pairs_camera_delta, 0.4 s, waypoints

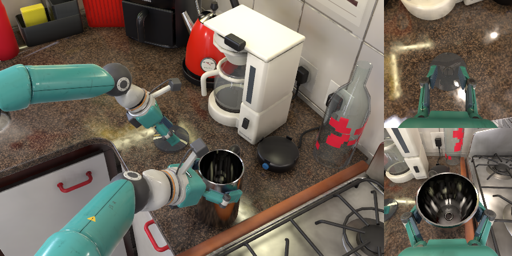R 63 105 845, 73 -2 68, 56 58 -58, 90. L -57 11 1055, 47 49 73, 34 66 -67, 48. Camera 783, 0 -71 -71

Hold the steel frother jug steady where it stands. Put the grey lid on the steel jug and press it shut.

R: position x=+0 y=+0 z=+1 rotation rx=+0.1 ry=+0.1 rz=+0.0 grip=-10 | L: position x=+1 y=+0 z=+0 grip=-40
